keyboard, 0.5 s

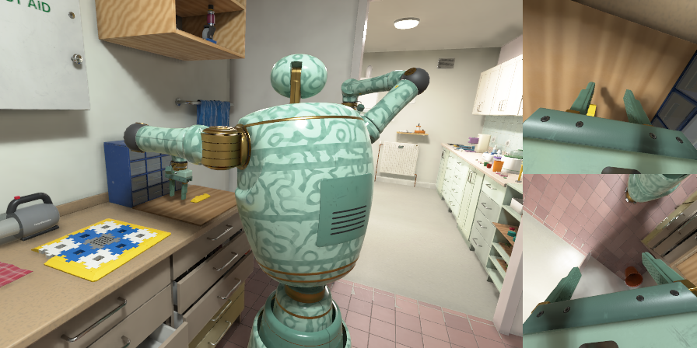R 392 117 1266, 0 100 0, -86 0 -51, 110. L -350 387 1144, -8 100 3, -91 -8 41, 53. Base. Camera 445, 1 24 97, 100 -4 0

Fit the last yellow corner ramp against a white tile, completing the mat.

L> d65 f2 w82 i1 e1 j2
